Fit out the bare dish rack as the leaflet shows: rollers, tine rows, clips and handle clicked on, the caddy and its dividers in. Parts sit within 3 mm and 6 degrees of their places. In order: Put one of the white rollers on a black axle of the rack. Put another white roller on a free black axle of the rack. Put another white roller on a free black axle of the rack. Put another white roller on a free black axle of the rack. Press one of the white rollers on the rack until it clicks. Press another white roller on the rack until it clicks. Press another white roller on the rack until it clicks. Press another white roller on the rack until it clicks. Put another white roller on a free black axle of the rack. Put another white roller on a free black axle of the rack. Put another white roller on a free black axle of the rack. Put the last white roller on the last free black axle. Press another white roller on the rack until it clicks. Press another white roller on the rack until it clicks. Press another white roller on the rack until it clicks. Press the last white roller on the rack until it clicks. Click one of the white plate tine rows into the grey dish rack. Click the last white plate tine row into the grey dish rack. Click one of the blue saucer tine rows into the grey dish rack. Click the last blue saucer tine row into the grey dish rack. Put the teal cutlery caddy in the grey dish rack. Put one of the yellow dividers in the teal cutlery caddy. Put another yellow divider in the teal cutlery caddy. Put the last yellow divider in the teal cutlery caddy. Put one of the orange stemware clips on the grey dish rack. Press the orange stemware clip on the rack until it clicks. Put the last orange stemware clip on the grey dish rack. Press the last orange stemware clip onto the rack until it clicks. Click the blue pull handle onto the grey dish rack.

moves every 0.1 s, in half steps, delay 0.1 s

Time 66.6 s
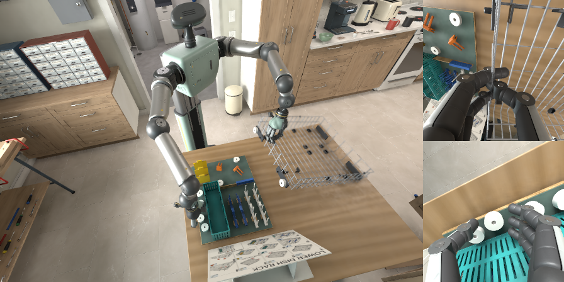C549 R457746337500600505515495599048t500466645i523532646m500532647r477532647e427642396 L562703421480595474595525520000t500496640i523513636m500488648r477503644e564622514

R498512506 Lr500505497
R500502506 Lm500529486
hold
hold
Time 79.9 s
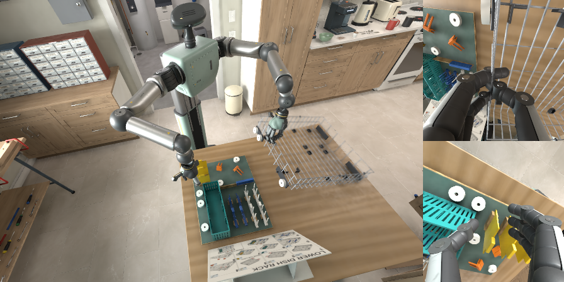C549 R451723377496600504434494575048t500466645i523532646m500532646r477532646e389629402 L562703421480595474595525519000t500495640i523513636m500487648r477504644e564623514

hold
R499508502
R500526500500502500500
R500544500
R500556500
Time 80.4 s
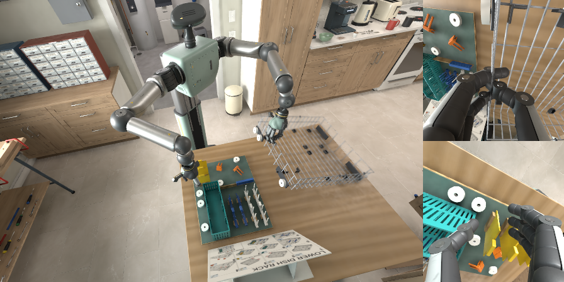C549 R451728377496600504434494575048t500466645i523532646m500532646r477532646e390630401 L562703421480595474595525519000t500495640i523513636m500487648r477504644e564623514

R499560502
R498560504
R498550506498500499500
R498538504
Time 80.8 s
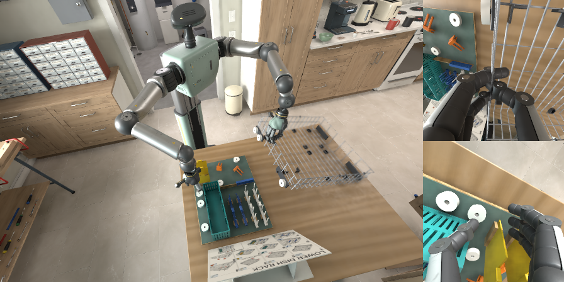C549 R451740377496600505434494575048t500466645i523532646m500532646r477532646e393633400 L562703421480595474595525519000t500495640i523513636m500487648r477504644e564623514

R498522504
R498508504
R494506500
R487504490
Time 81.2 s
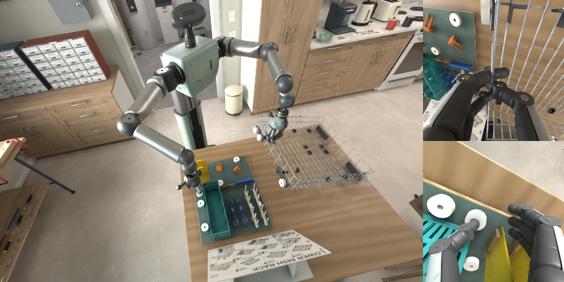C549 R451745376497600503434496575046t500468644i523532646m500532646r477532646e394635399 L562703422480595474595525519000t500495640i523513636m500487648r477504644e564623514

R482504482t500498501
R479504478t500497501
R481504483t500496501
R488504493
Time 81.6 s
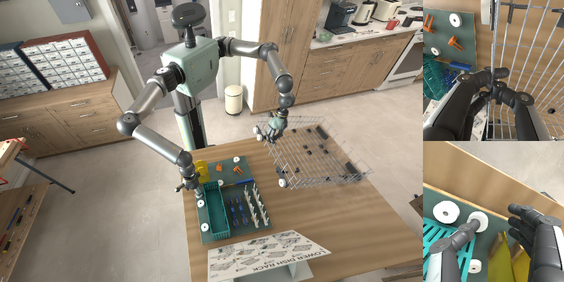C549 R449745372497600503434496575045t500469644i523532646m500532646r477532646e393635400 L562703422480595474595525519000t500495640i523513636m500487648r477504644e563623514

R494490500t500495501
R497466503e503486497
R500442504t500498500e496480500
R500430504t500501500e491478501
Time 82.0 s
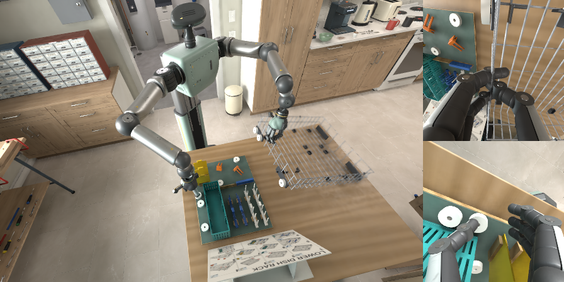C549 R448741371497600504434495575049t500465645i523532646m500532646r477532646e391633400 L562703421480595474595525519000t500495640i523513636m500487648r477504644e564622514

R500428506
R500432506
R498452504
R499478502
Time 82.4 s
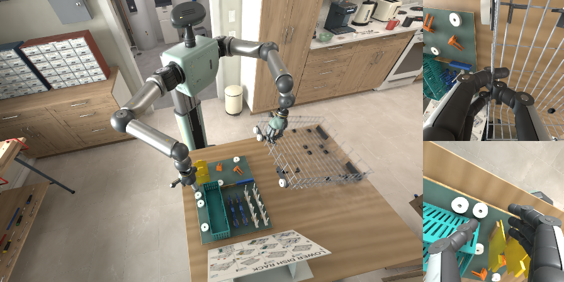C549 R448726372497600504434495575048t500466645i523532646m500532646r477532646e388630402 L562703422480595474595525519000t500495640i523513636m500487648r477504644e564622514

hold
hold
hold
hold
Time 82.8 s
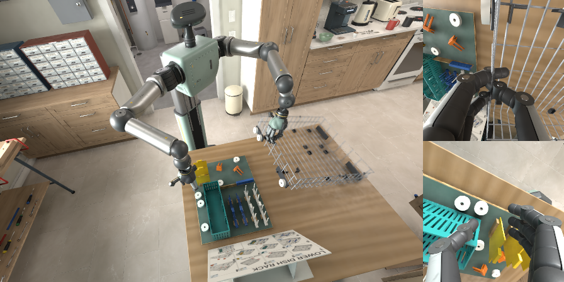C549 R448725372496600504434495575048t500466645i523532646m500532646r477532646e389629401 L562703421480595474595525519000t500495640i523513636m500487648r477504644e564622514

hold
R498496506
hold
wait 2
R501484503500514500500
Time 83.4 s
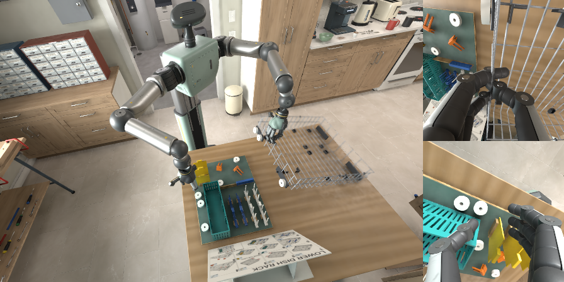C549 R447725372496600504434495575048t500466645i523532646m500532646r477532646e388629402 L562703421480595474595525519000t500495640i523513636m500487648r477504644e564622514

R503474499500528500500
R503472497500538500500
R504476495500542500500
R505484493499544502500
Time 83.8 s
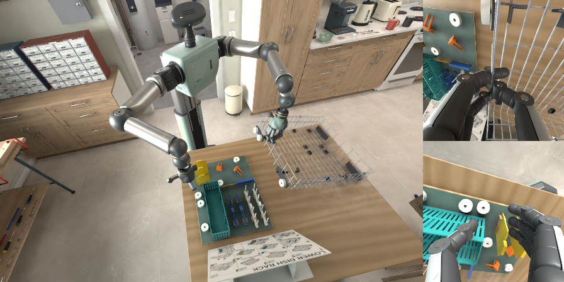C549 R448720370498600505456495590048t500466645i523532646m500532646r477532646e388629402 L562703421480595474595525519000t500495640i523513636m500487648r477504644e564622514

R504492495499542502500
R506496496500542500500
R504502495500542500500
R505528493498542499500
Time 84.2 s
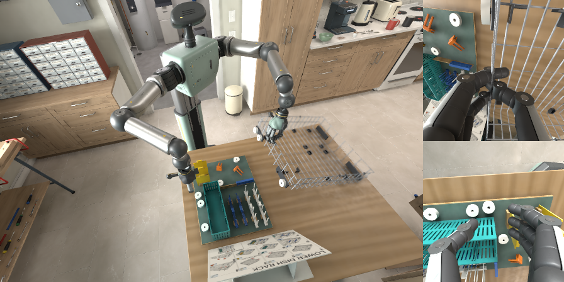C549 R450720369499600506487494599048t500466645i523532646m500532646r477532646e390629401 L562703421480595474595525519000t500495640i523513636m500487648r477504644e564622514

R505556493498542499500e520508493
R502566494500536500500
R504556495500526500500
R500534500500516500500
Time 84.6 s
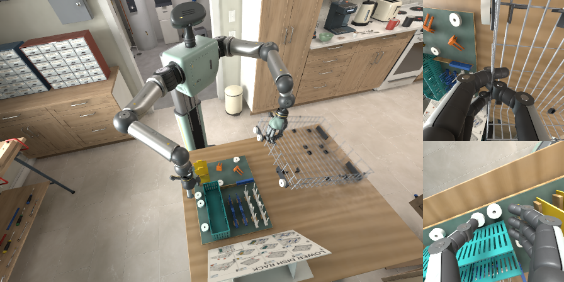C549 R451733366500600506513494599048t500466645i523532646m500532646r477532646e393632400 L562703421480595474595525519000t500495640i523513636m500487648r477504644e564622514

hold
R498496504498500499500
hold
R500500506
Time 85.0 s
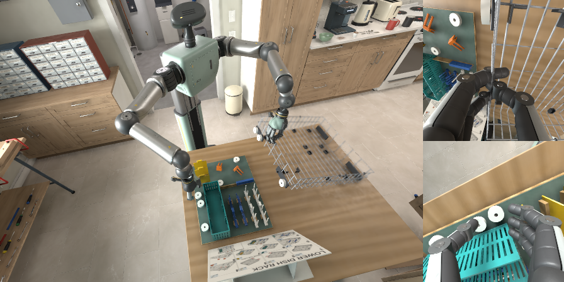C549 R451734366500600505516495599048t500466645i523532646m500532646r477532646e393632400 L562703421480595474595525519000t500495640i523513636m500487648r477504644e564622514

R502514510
R505530515500498500500
R504542512
R501546507
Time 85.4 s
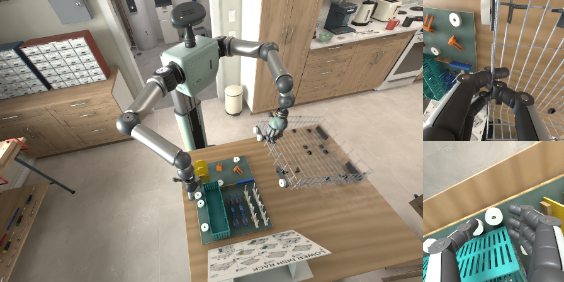C549 R452741368500600505515495599048t500466645i523532646m500532646r477532646e395634399 L562703421480595474595525519000t500495640i523513636m500487648r477504644e564622514

R499542502
R499530502
R498514504
hold
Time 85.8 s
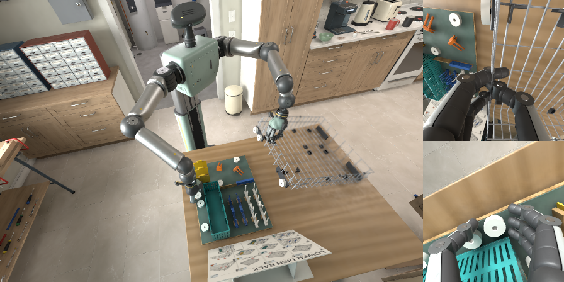C549 R452748368500600505515495599048t500466645i523532646m500532646r477532646e397637399 L562703421480595474595525519000t500495640i523513636m500487648r477504644e564622514

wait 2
Rt500501500
Rt500503500i500497500m500497500r500497500
R498498504t500507500i500494500m500493500r500493500
Rt500510500i500491500m500490500r500490500
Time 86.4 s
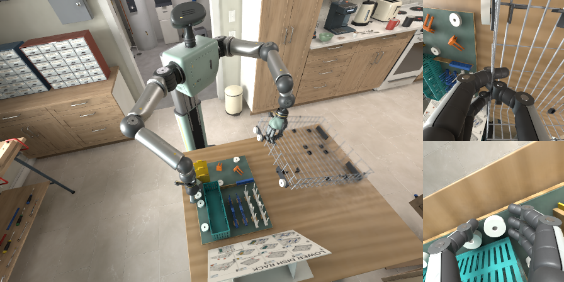C549 R452748368500600505515495599047t500466645i523530646m500531646r477531646e397637399 L562703421480595474595525519000t500495640i523513636m500487648r477504644e564622514

Rt500512500i500490500m500490500r500490500
R500500506t500511497i500496499m500496499r500496499
Rt500525491i500489497m500489497r500489497
Rt500536481i500482493m500481493r500481493
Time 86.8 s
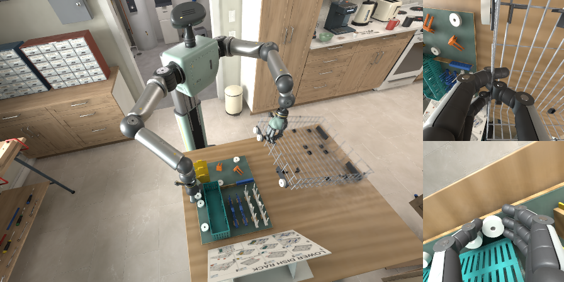C549 R452748368500600505515495599029t500475644i523521645m500522646r477522646e397637399 L562703421480595474595525519000t500495640i523513636m500487648r477504644e564622514

Rt500532483m500481493r500479492
Rt500523490i500491498m500484495r500477493
Rt500485508i500512506m500508504r500505503
R498488504
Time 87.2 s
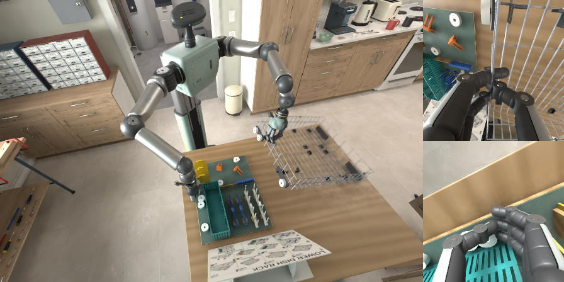C549 R452748368500600505515495599000t500499635i523506641m500511643r477504640e397637399 L562703421480595474595525519000t500495640i523513636m500487648r477504644e564622514

R498480504m500508503
hold
hold
hold
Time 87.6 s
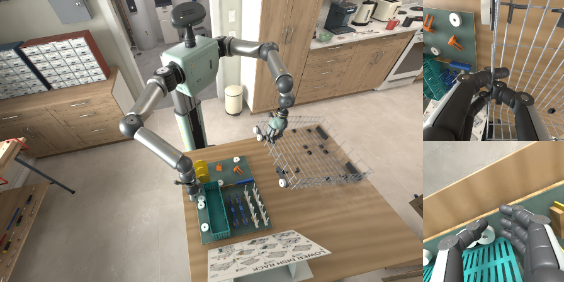C549 R452746368500600505515495599021t500480645i523519646m500519646r477519646e396636399 L562703421480595474595525519000t500495640i523513636m500487648r477504644e564622514

R499494502
R497494501
R497502501
R497512503
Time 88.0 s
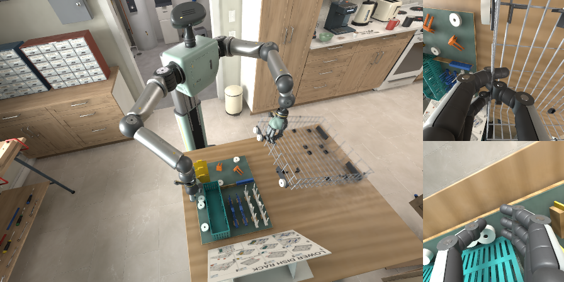C549 R451746368500600505515495599022t500479645i523519646m500519646r477519646e397636399 L562703421480595474595525519000t500495640i523513636m500487648r477504644e564622514

hold
hold
R500498504
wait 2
R498496504
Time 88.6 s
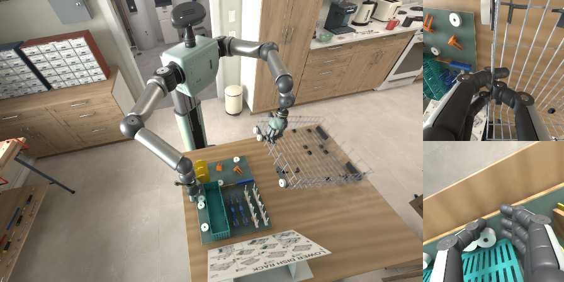C549 R451748368500600505515495599022t500479645i523519646m500519646r477519646e397637399 L562703421480595474595525519000t500495640i523513636m500487648r477504644e564622514

R500496504
hold
R501496503
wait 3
R498496504t500496500i500504500m500504500r500504500
Rt500492500i500507500m500508500r500507500
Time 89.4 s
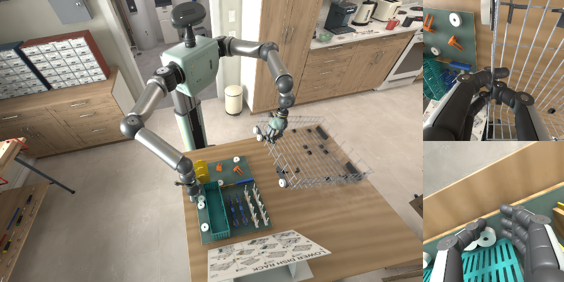C549 R452748368500600505515495599022t500479645i523519646m500519646r477519646e397637399 L562703421480595474595525519000t500495640i523513636m500487648r477504644e564622514

Rt500490500i500510500m500510500r500510500
Rt500490500i500510500m500510500r500510500
hold
hold
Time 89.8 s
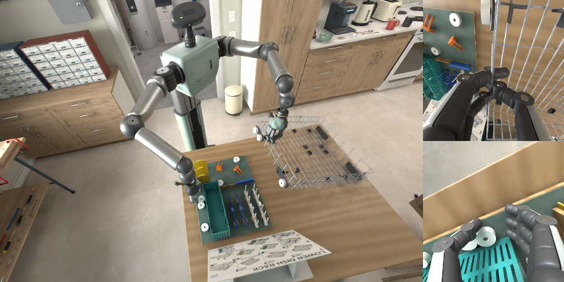C549 R452748368500600505515495599043t500469645i523530647m500530647r477530647e397637399 L562703421480595474595525519000t500495640i523513636m500487648r477504644e564622514

hold
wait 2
R500494504
R500480504
R498464504
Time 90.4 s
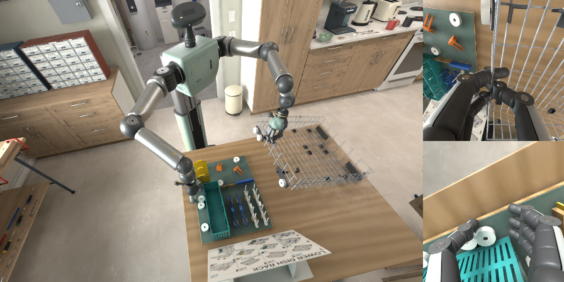C549 R452746368500600505515495599048t500467645i523532647m500532647r477532647e397636399 L562703421480595474595525519000t500495640i523513636m500487648r477504644e564622514

R498454504
R498456504
R501472503
hold
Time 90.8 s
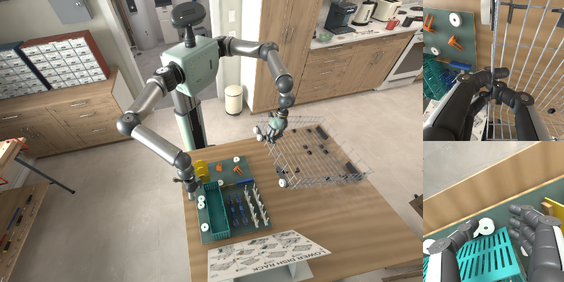C549 R452738368501600505515495599048t500467645i523532647m500532647r477532647e394634400 L562703421480595474595525519000t500495640i523513636m500487648r477504644e564622514

R498498504
hold
hold
hold
R498480504
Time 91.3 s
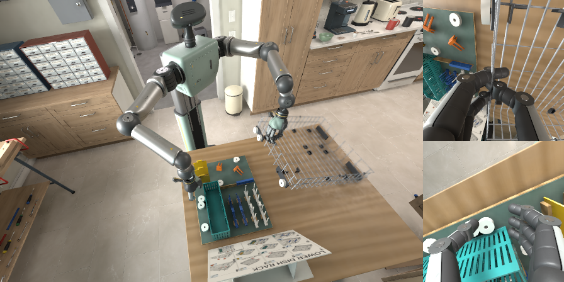C549 R452738368500600505515495599048t500467645i523532647m500532647r477532647e394634399 L562703421480595474595525519000t500495640i523513636m500487648r477504644e564622514

R498462504
R501456503
R500460504
R500474504
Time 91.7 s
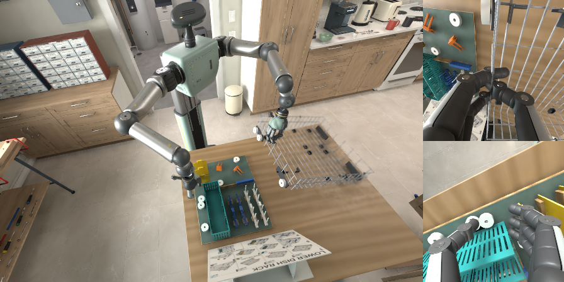C549 R452731368501600505515495599048t500467645i523532647m500532647r477532647e392632400 L562703421480595474595525519000t500495640i523513636m500487648r477504644e564622514

hold
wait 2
R498496504
R498494504498498499500
R501478503498488499500
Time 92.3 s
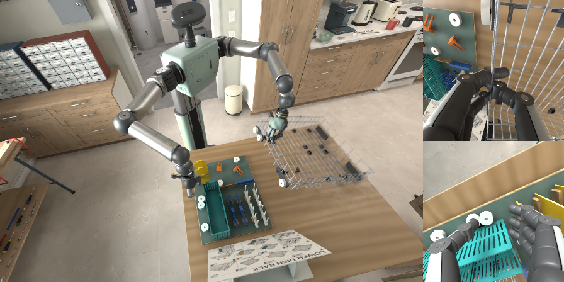C549 R452730368500600505515495599048t500467645i523532647m500532647r477532647e392632400 L562703421480595474595525519000t500495640i523513636m500487648r477504644e564622514

R504460502500476500500
R509442499500462500500e515474495
R511436500500454500500e519464495
R511448500500450500500e524462495
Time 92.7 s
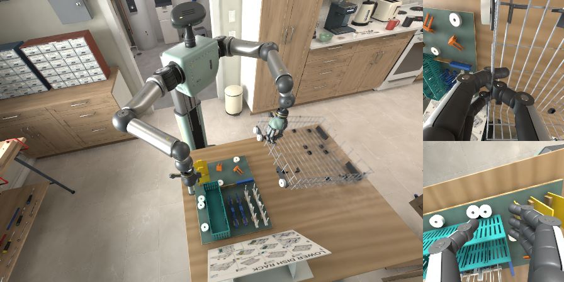C549 R453719367499600505488495599048t500467645i523532647m500532647r477532647e393627400 L562703421480595474595525519000t500495640i523513636m500487648r477504644e564622514

R509466499500448500500e524470495
R509482499500450500500e526482494
R509492499500452500500e526488494
R509496499500452500500
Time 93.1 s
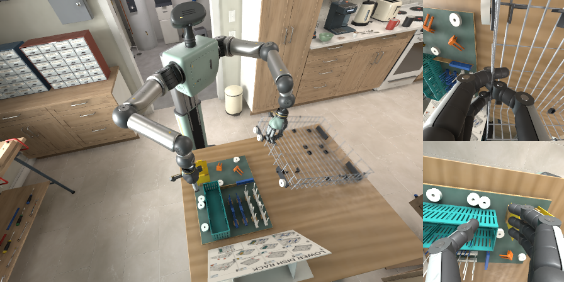C549 R456714366498600505452495588048t500467645i523532647m500532647r477532647e396622399 L562703421480595474595525519000t500495640i523513636m500487648r477504644e564622514

R509498499500450500500
R511500500500450500500
R509504499498450499500
R509510499498448499500
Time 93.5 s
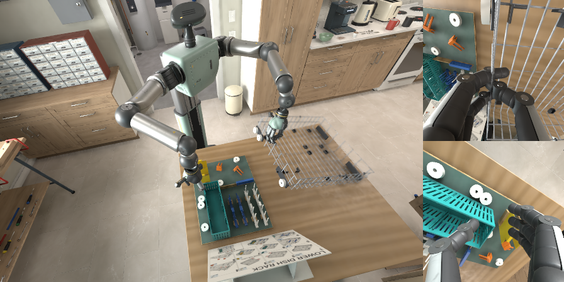C549 R458715365496600503423495564048t500467645i523532647m500532647r477532647e400621399 L562703421480595474595525519000t500495640i523513636m500487648r477504644e564622514

R508516501500450500500
R508516501500456500500
R506514500498462499500
R504506502498478499500
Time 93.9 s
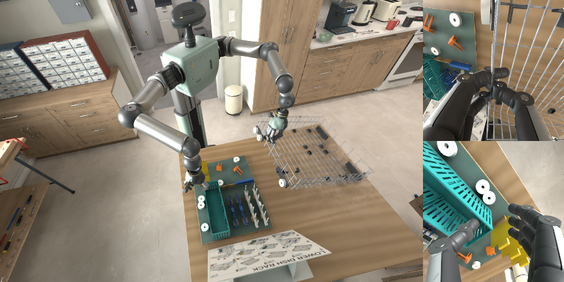C549 R460719364495600502406495534048t500467645i523532647m500532647r477532647e403622398 L562703421480595474595525519000t500495640i523513636m500487648r477504644e564622514

hold
hold
R495484507503510497500
R490472509507520494500
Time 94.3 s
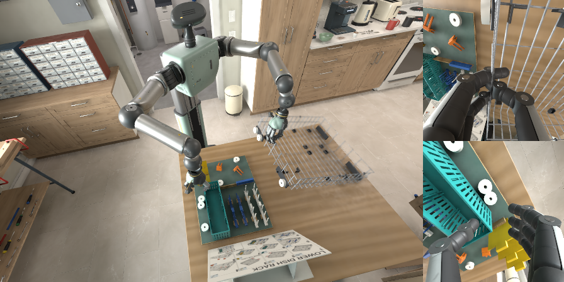C549 R460718364496600503406495534048t500467645i523532647m500532647r477532647e402622398 L562703421480595474595525519000t500495640i523513636m500487648r477504644e564622514

R487472510509530493500
R486480512511534494500
R486488512511536494500
R485502511512536492500
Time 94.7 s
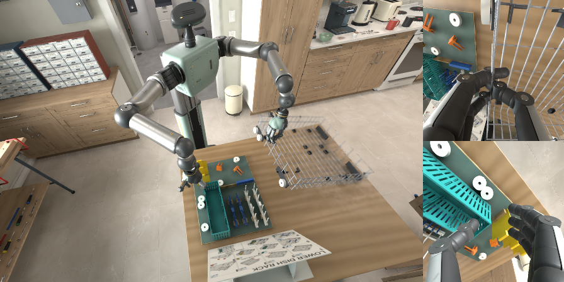C549 R457714366501600510415496552048t500467645i523532647m500532647r477532647e398622399 L562703421480595474595525519000t500495640i523513636m500487648r477504644e564622514

R485532511512534492500e486514503
R485560511509530493500
R490568509507524494500
R492562508506518496500
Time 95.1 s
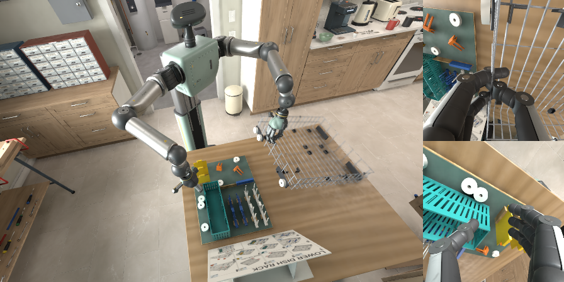C549 R454726368511598517431495572048t500467645i523532647m500532647r477532647e393627400 L562703421480595474595525519000t500495640i523513636m500487648r477504644e564622514

R496532505503510497500
R498508506
hold
hold
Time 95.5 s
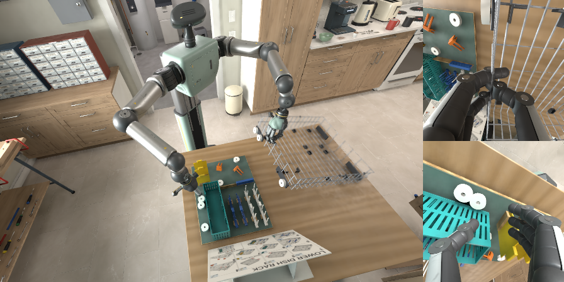C549 R454730368512598518434495575048t500467645i523532647m500532647r477532647e392629400 L562703421480595474595525519000t500495640i523513636m500487648r477504644e564622514

R497518503
R495538502
R497552503
R498554504
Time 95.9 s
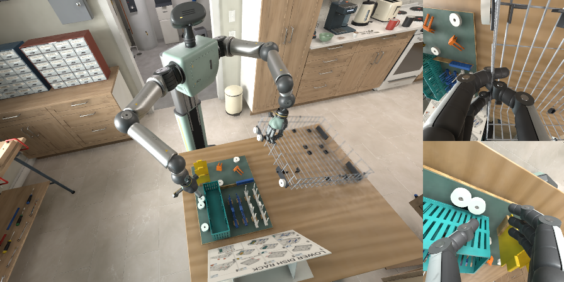C549 R454738368512598518434495575048t500467645i523532647m500532647r477532647e394632399 L562703421480595474595525519000t500495640i523513636m500487648r477504644e564622514

R498546504
R499530502
R498514504
R493506506
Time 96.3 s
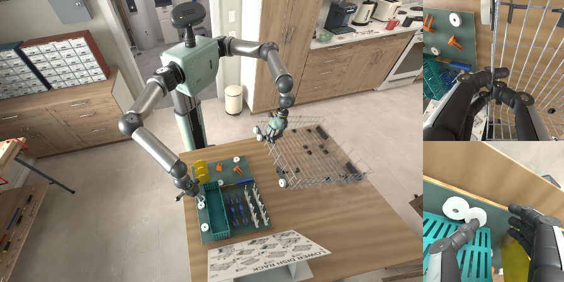C549 R454745367513598518434495575046t500468644i523532647m500532647r477532647e397634399 L562703421480595474595525519000t500495640i523513636m500487648r477504644e564622514

R481504509t500498501
R468504515t500498501
R460506518501500503500
R457506519
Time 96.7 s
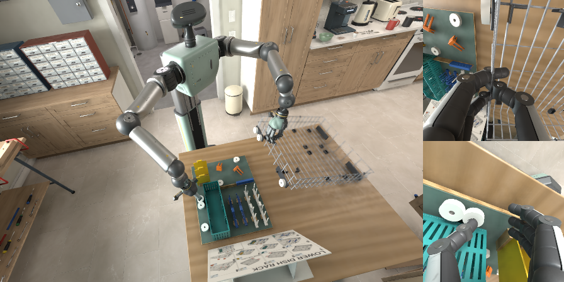C549 R450745369514598516434497575051t500463645i523532647m500532647r477532647e391634400 L562703422480595474595525519000t500495640i523513636m500487648r477504644e564622514

R470506515t500503500
R483502510t500505500
R491480507
R493454506t500506500
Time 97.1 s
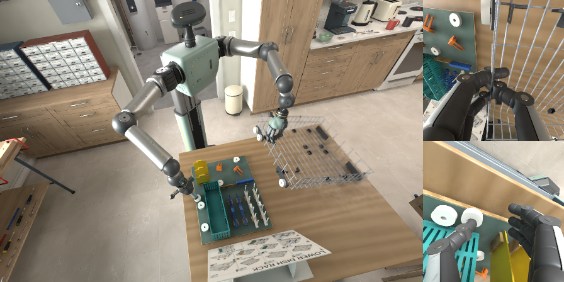C549 R446744370513598517434496575051t500464645i523532647m500532647r477532647e388634402 L562703422480595474595525519000t500495640i523513636m500487648r477504644e564622514

R500434504t500502500
R500436504
R500460504t500499500
R498484504
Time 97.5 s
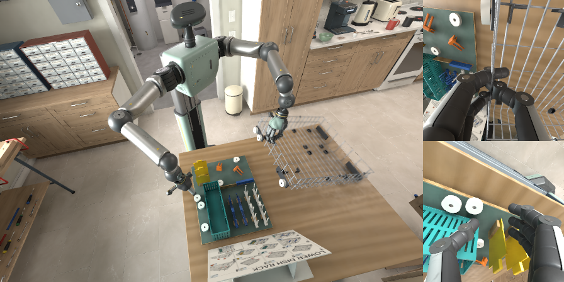C549 R446733370513598517434496575047t500467645i523532647m500532647r477532647e385632403 L562703421480595474595525519000t500495640i523513636m500487648r477504644e564622514

hold
hold
hold
hold
R501484503498512504500
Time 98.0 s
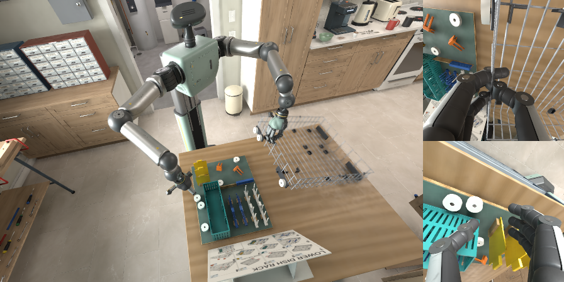C549 R446732370512598517434495575048t500466645i523532647m500532647r477532647e385632403 L562703421480595474595525519000t500495640i523513636m500487648r477504644e564622514

R503470499498524506500
R506462496497534507500
R507464494498540510500
R507478494498542510500
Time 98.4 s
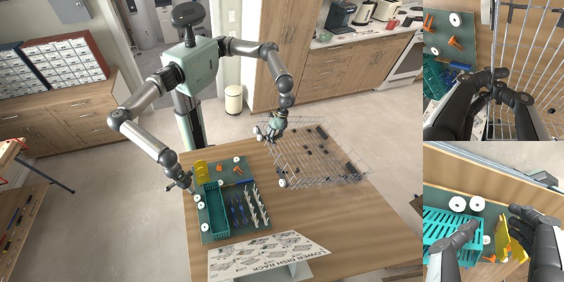C549 R447726369511598513451494587048t500466645i523532647m500532647r477532647e384630403 L562703421480595474595525519000t500495640i523513636m500487648r477504644e564622514

R507490494497542512500
R507496494497542512500
R507502494495542511500
R505524493495544511500
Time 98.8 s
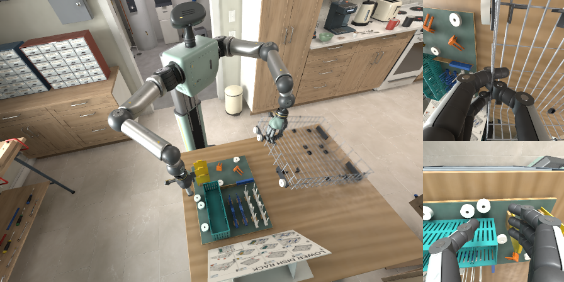C549 R448725367506599509481492598048t500466645i523532647m500532647r477532647e387630402 L562703421480595474595525519000t500495640i523513636m500487648r477504644e564622514

R507546494498544510500
R507554494499536508500
R503548497497526507500 Lr500505497
R500526500497514503500
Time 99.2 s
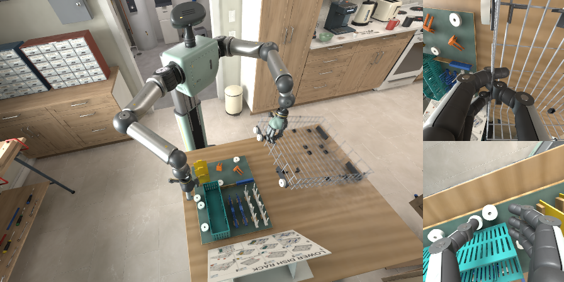C549 R450735365501600506511494599048t500466645i523532647m500532647r477532647e394633400 L562703421480595474595525519000t500495640i523513636m500487648r477504644e564622514

hold
Lr500504498
R500496504500500500500 L500492506
R500496504
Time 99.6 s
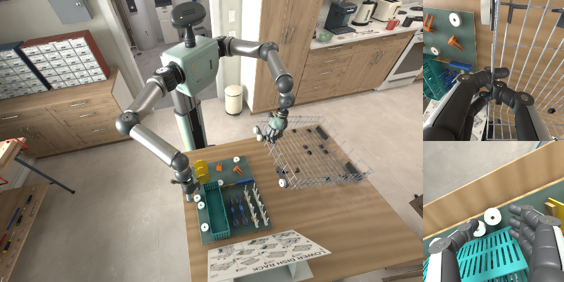C549 R450737364501600505515495599048t500466645i523532647m500532647r477532647e394633400 L562703421480595474595525519000t500495640i523513636m500487648r477504644e564622514

R500502504
R502522501
R504546500e532512490
R504552502e532516492
